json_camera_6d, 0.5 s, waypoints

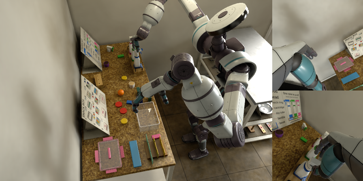R 3 -377 1934, 4 68 73, -34 -68 65, 39, tips 21 28 153, 34 88 155, 9 87 155. L 68 63 983, 3 68 73, 98 -17 12, 119, tips 21 14 152, 30 -130 154, 6 -130 154. Base. Camera 1398, -3 -68 -73
{"right": {"position": [0.003, -0.377, 1.934], "rotation": [-0.940, 0.273, -0.204, -0.339, -0.678, 0.652], "gripper": 0.039, "thumb": [0.021, 0.028, 0.153], "index": [0.034, 0.088, 0.155], "middle": [0.009, 0.087, 0.155]}, "left": {"position": [0.068, 0.063, 0.983], "rotation": [-0.210, -0.710, 0.672, 0.977, -0.172, 0.123], "gripper": 0.119, "thumb": [0.021, 0.014, 0.152], "index": [0.030, -0.130, 0.154], "middle": [0.006, -0.130, 0.154]}, "base": [0.000, 0.000, 0.000]}

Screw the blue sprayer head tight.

{"right": {"position": [0.002, -0.364, 1.947], "rotation": [-0.924, 0.298, -0.240, -0.382, -0.667, 0.640], "gripper": 0.039, "thumb": [0.021, 0.028, 0.153], "index": [0.034, 0.088, 0.155], "middle": [0.009, 0.087, 0.155]}, "left": {"position": [0.066, 0.064, 0.983], "rotation": [-0.210, -0.710, 0.672, 0.977, -0.173, 0.122], "gripper": 0.119, "thumb": [0.021, 0.014, 0.152], "index": [0.030, -0.130, 0.154], "middle": [0.006, -0.130, 0.154]}, "base": [0.000, 0.000, 0.000]}
